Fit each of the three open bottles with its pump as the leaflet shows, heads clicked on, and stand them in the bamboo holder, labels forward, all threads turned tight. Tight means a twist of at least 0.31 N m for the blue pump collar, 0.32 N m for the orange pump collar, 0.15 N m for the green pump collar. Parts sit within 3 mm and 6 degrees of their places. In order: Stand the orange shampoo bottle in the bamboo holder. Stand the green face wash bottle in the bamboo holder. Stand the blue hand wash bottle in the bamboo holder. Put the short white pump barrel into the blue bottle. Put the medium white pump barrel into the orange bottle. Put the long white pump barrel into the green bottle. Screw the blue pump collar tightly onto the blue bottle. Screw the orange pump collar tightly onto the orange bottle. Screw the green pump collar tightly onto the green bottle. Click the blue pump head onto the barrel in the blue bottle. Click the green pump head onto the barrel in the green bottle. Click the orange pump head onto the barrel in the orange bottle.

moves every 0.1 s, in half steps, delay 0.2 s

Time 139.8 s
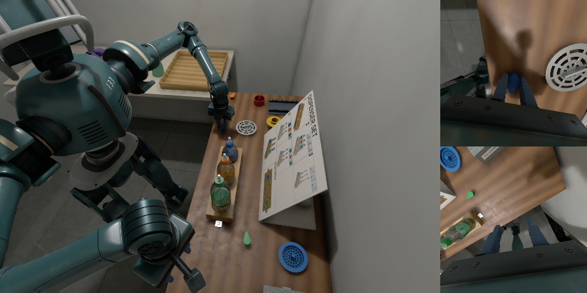C549 R472631279500600500449500414052e401594259 L495689443500600501591500458024e461601500

L500476500
L501450496500498500500
L504430480500494500500
L505418462500490500500
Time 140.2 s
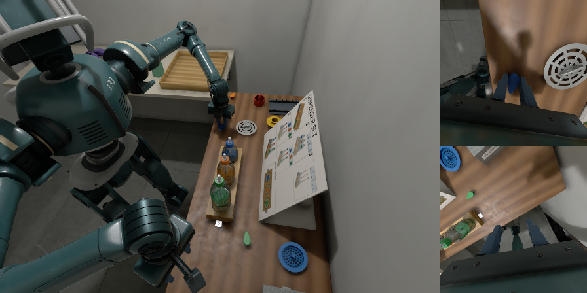C549 R472631279500600500449500414052e401594259 L495685442500600501591500458024e460600501

L508414440500488500500e535492479
L512418426500488500500e557492465
L513426416500488500500e569492450
L515432410500488500500
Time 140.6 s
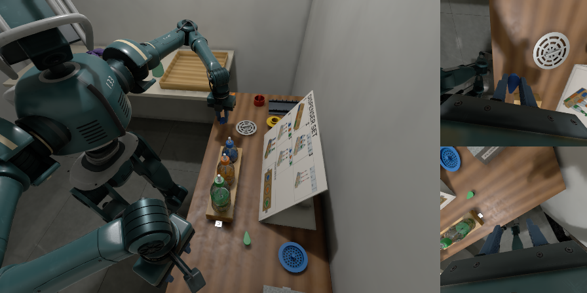C549 R472630279500600500449500414052e401593259 L497667432501600501594500465024e462599499

L516436405500488500500
L515442402499488502500
L515452402500488500500
L516464407500490500500
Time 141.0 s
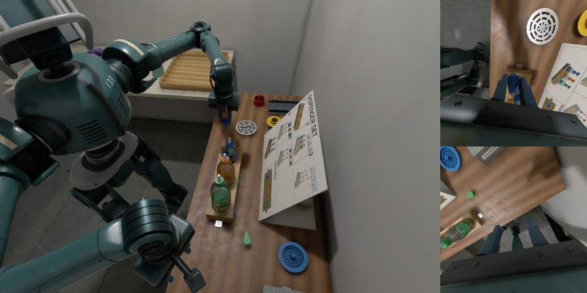C549 R472631279500600500449500414052e401593259 L500651409500600501597500475024e482596481

L511484428498492499500
L507504456498494499500
L503508482
L501504496
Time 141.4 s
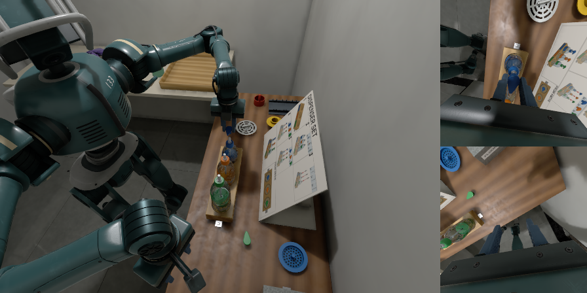C549 R472631279500600500449500414052e401593259 L503646394500600501598500481024e490594469

hold
hold
hold
L498510499
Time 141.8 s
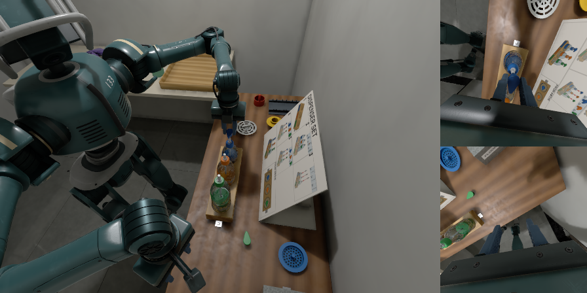C549 R472631279500600500449500414052e401593259 L503647393501600501598500482024e491595466

L496520499499498498500
L496520499
L498518499
L500518500e502502501
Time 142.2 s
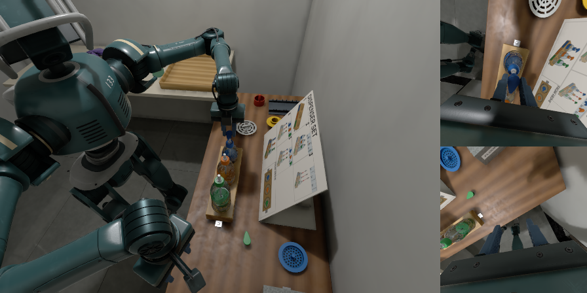C549 R472631279500600500449500414052e401593259 L503650393502600500599498483024e491596467

L502524501e500502500
L502532501
L501538502
L501538502
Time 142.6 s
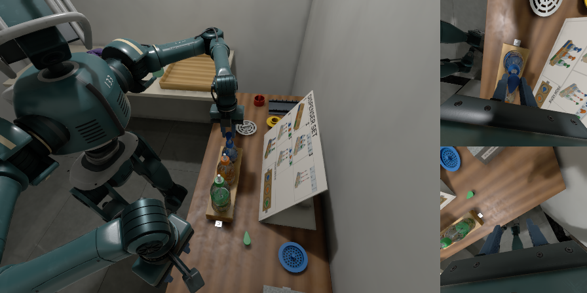C549 R471631279500600500449500414052e401593259 L502651392502600500599498483024e491596467

hold
hold
hold
L499532502
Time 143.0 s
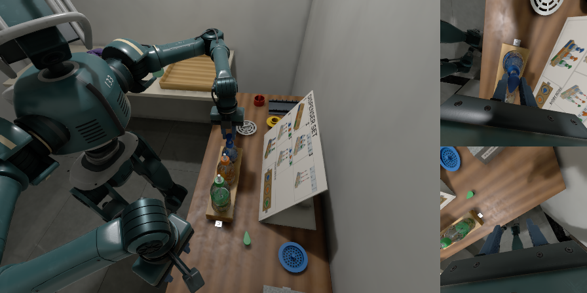C549 R471631279500600500449500414052e401593259 L503653392502600499598497483024e491597467

L499540502
L499542502
L499534502
L499522502
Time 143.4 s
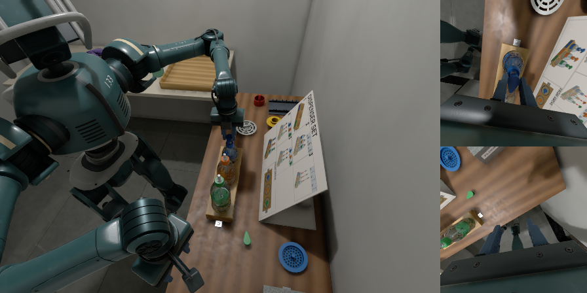C549 R471631279500600500449500414052e401593259 L503654393503600499599497483024e491597467

L499510502
L498498501
L498488501
L500486500
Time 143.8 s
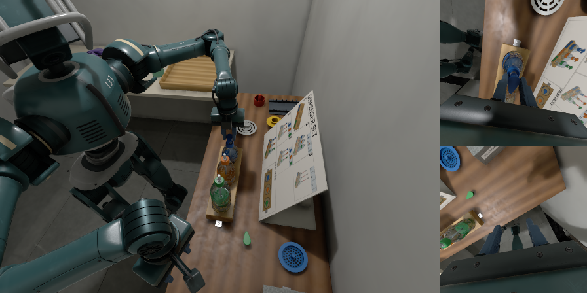C549 R472631279500600500449500414052e401593259 L503654393502600499599498483024e491597467

hold
hold
hold
hold
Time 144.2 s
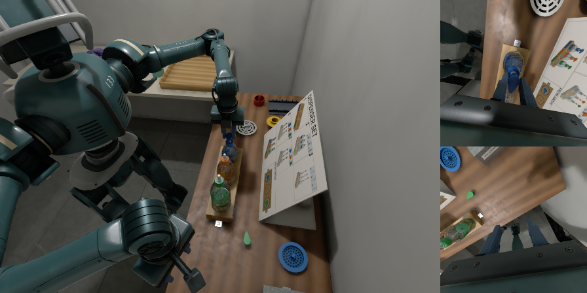C549 R472631279500600500449500414052e401593259 L503653393501600500599499483024e491597467

R514516510500510500500 L500506500500498500500
R529534521500522500497 L500510500500496500522
R548554533500536500500 L500508500
R563566540500546500500
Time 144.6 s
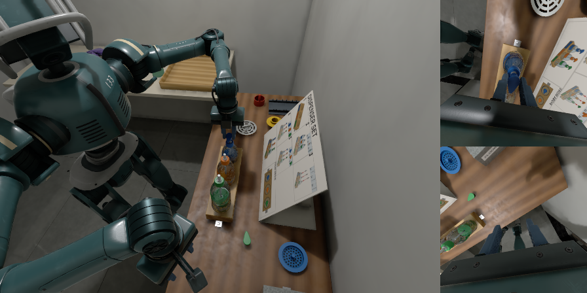C549 R474633281500600500445500417052e402594259 L503654393502600500599498484024e491597467

R568574546500550500500 L499502502
R569576548500552500497
R569578548498552499500
R571578549498552499500 L500496500
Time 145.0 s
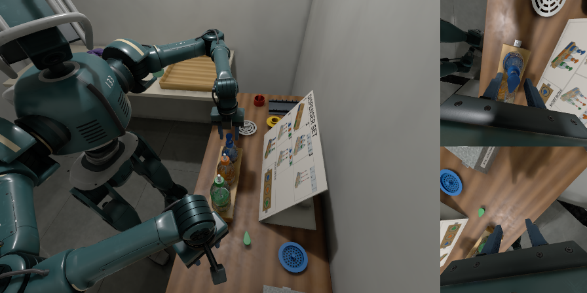C549 R487648290499600500420500441046e414599266 L503654393502600500599498485046e491597467

R571576549501552498500 L500478500
R570574546501550498500 L500460500
R561566541498544499500 L504454507
R550556534498538499500 L509458517
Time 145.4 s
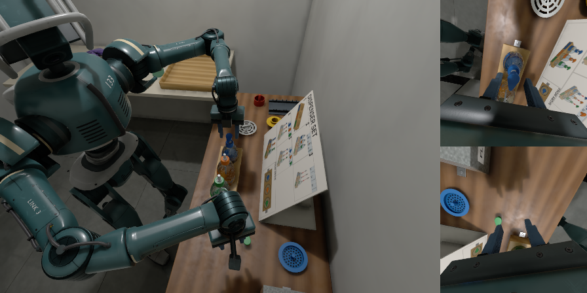C549 R503665300499600500403499477046e429607279 L503651393502600500599498485046e491596467

R537538524499526498500 L524470537
R521522513501516498500 L536488555501500502500
R509508505 L546500568
L548508571
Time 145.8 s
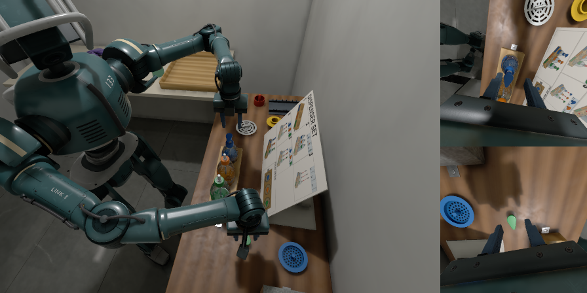C549 R512676307499600499400499501046e439612294 L507643399501600500599499485046e489594470

L537508557
L524506539502500501500e487494517
L511502518
hold
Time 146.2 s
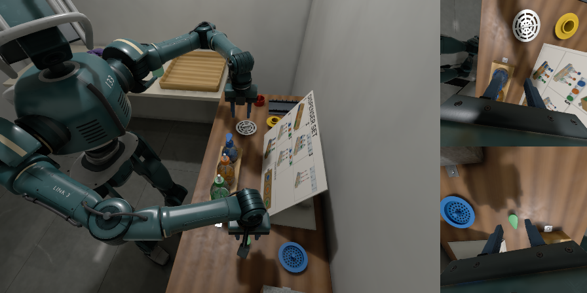C549 R513676308500600500400500503046e439612296 L515644412500600501599500485046e484595479

L500500500
hold
hold
hold
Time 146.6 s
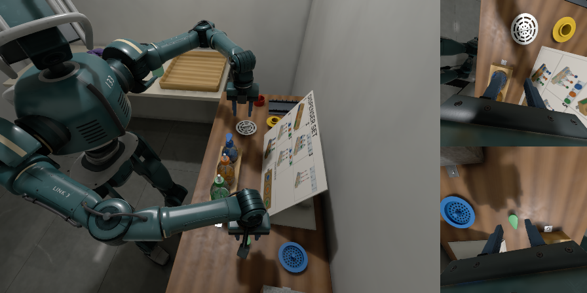C549 R513676307500600500400500503046e439612296 L516644414500600501599500485046e483594480

R502518501
R502536501
R501544502
R501540502
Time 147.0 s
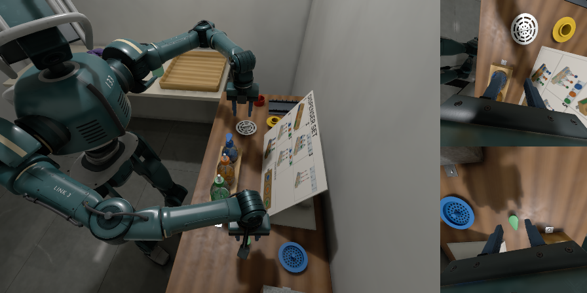C549 R513680308500600500400500503046e440614298 L516644414500600501599500485046e483594480

R500536500
R501530498
R500518500
hold
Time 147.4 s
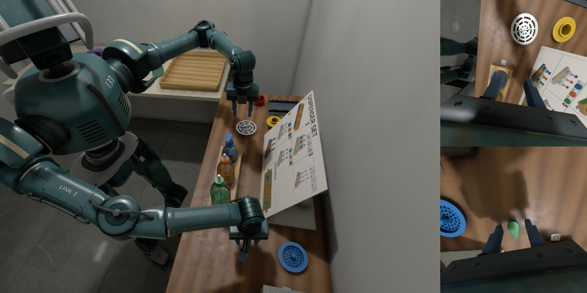C549 R513687308500600500400500503046e440617300 L516644414500600501599500485046e483594480

R500500500
R500500500500500500460
R500500500500500500460
R500500500500500500460
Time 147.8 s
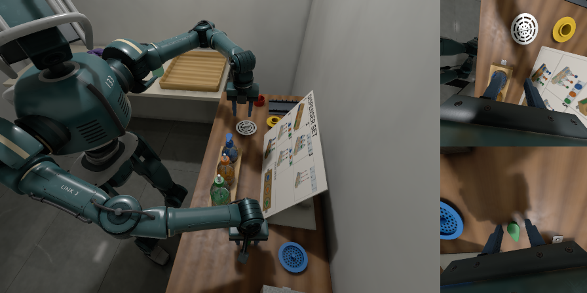C549 R513689308500600500400500503046e440618301 L516644414500600501599500485046e483594480

R500500500500500500467
hold
hold
hold
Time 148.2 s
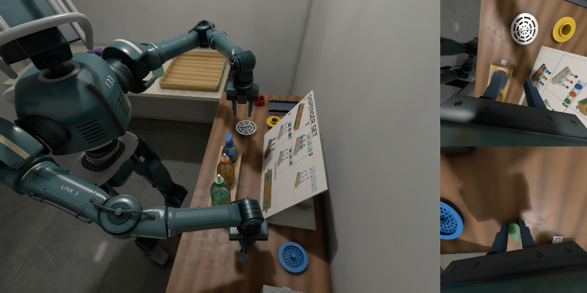C549 R513689308500600500400500503024e440618301 L516644414500600501599500485046e483594480

hold
R500472500500492500500
R500444500500478500500
R499424502500446500500
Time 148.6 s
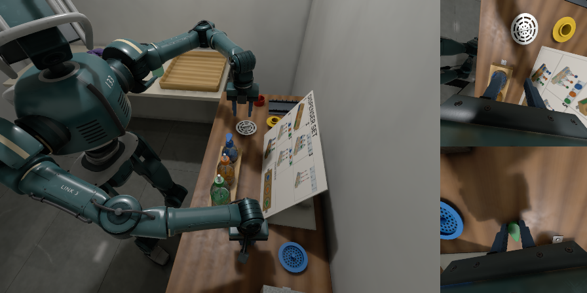C549 R513688308500600500400500502024e440618301 L516644414500600501599500485046e483594480

R496416507500414500500
R492412512500402500500
R489414515499400502500
R487416523499398502500
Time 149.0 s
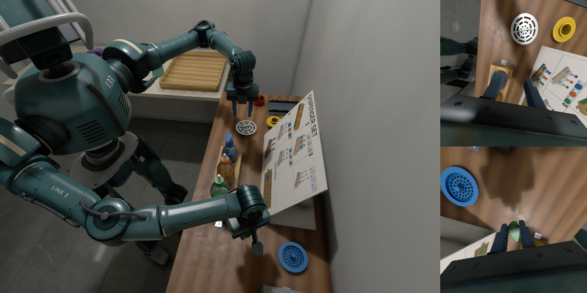C549 R513671309500600499411500455024e439611295 L516644414500600501599500485046e483594480

R483420528500398500500
R479422533500400500500
R476426537500400500500
R474432544499398502500
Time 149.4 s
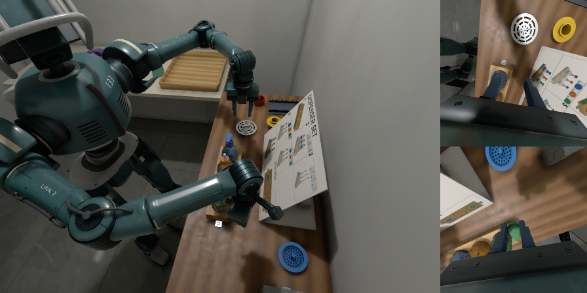C549 R510653314500600499468499405024e438601291 L516644414500600501599500485046e483594480

R471436548499398502500
R467442553502400501500
R464450558502400501500
R463462562500400500500
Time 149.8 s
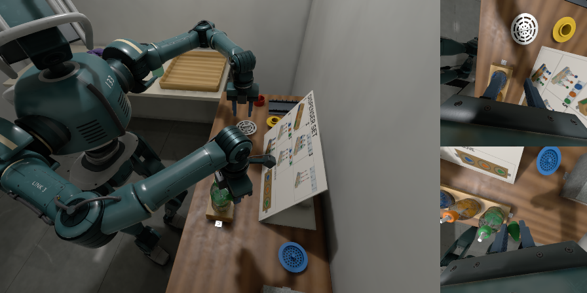C549 R503637324500600499543499410024e438594290 L516644414500600501599500485046e483594480

R463474562499404502500
R471496548499422502500
R482512530500444500500
R492512512502470501500
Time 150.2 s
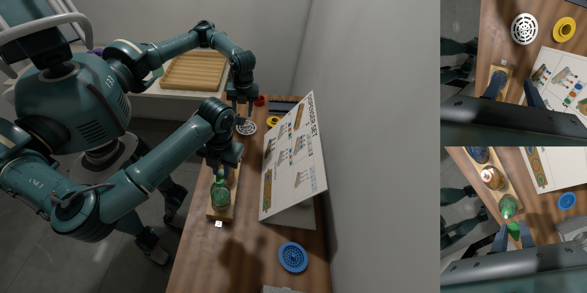C549 R495630337500600499593500462024e438590291 L516644414500600501599500485046e483594480

hold
hold
hold
hold
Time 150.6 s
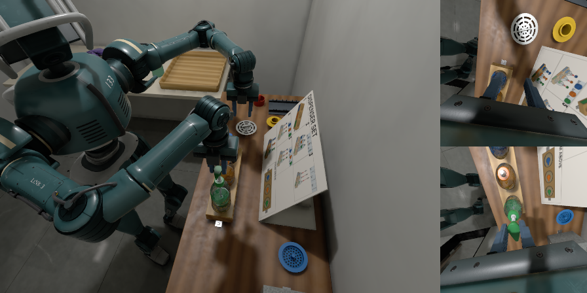C549 R494632340500600500598500481024e438591291 L516644414500600501599500485046e483594480

R500510500
R499520502
R499522502
R500518500
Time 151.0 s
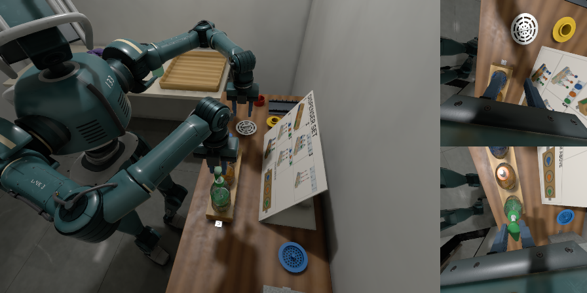C549 R494633340500600500598500481024e438591291 L516644414500600501599500485046e483594480

R500518500
R500524500500498500500
R500532500
R500540500
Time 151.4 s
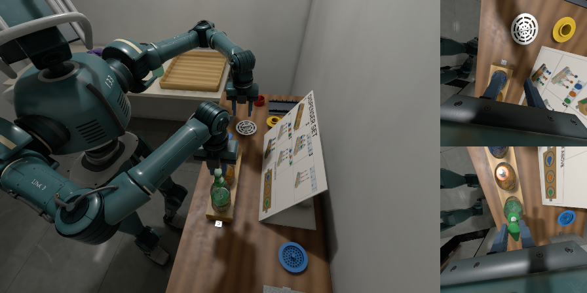C549 R494636340501600500598499481024e438593291 L516644414500600501599500485046e483594480

R500540500
hold
hold
hold
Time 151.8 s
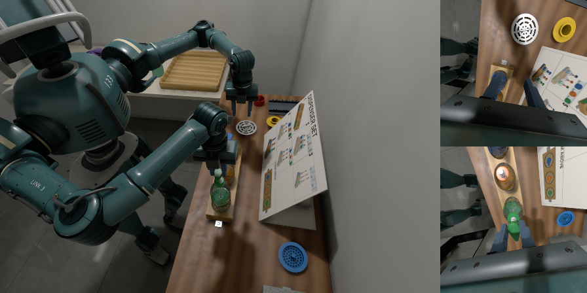C549 R494636340502600500598498481024e438593290 L516644414500600501599500485046e483594480

R501526498
R500514500
R500502500
R500492500
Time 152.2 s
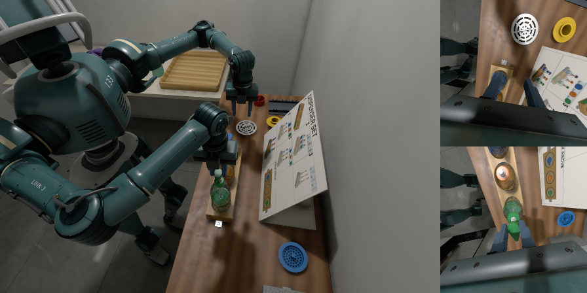C549 R494636340501600500598499481024e438593290 L516644414500600501599500485046e483594480

R500482500
R500476500
R500484500
hold
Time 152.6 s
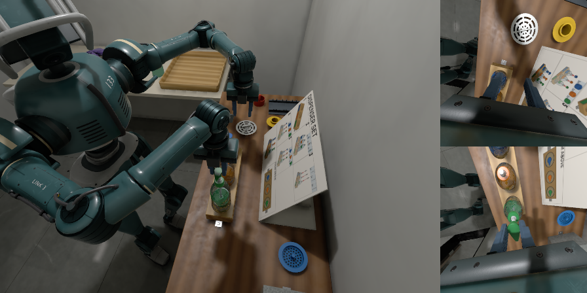C549 R494634340500600500598500481024e438592291 L516644414500600501599500485046e483594480

hold
hold
hold
R499510502501500498500
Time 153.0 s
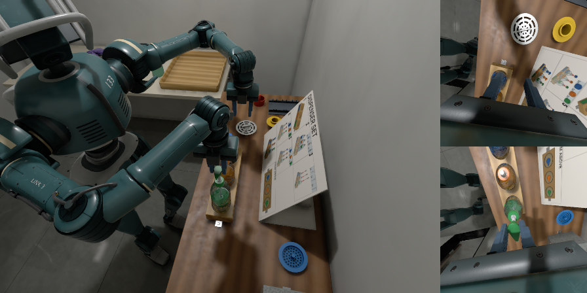C549 R494632340500600500598500481024e438591291 L516644414500600501599500485046e483594480

R499518502
R500520500502498499500
R500516500
R500516500500500500500
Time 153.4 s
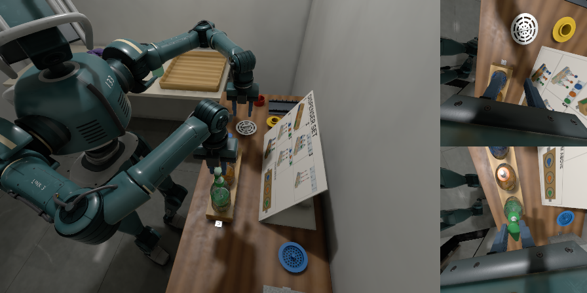C549 R494635341501600500598499482024e438592291 L516644414500600501599500485046e483594480

R500520500
R500524500
R500526500
R500526500
